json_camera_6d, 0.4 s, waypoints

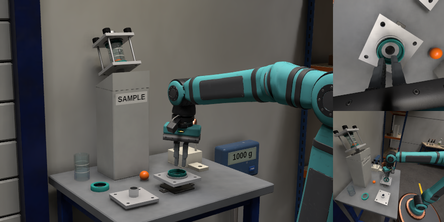R 43 160 1490, -5 97 23, -98 -10 17, 12. Camera 529, 1 -98 -19
{"arm": {"position": [0.043, 0.160, 1.490], "rotation": [-0.190, 0.218, -0.957, -0.980, -0.096, 0.173], "gripper": 0.012}}

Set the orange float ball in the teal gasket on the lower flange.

{"arm": {"position": [-0.048, 0.157, 1.543], "rotation": [-0.471, 0.182, -0.863, -0.846, -0.371, 0.384], "gripper": 0.052}}
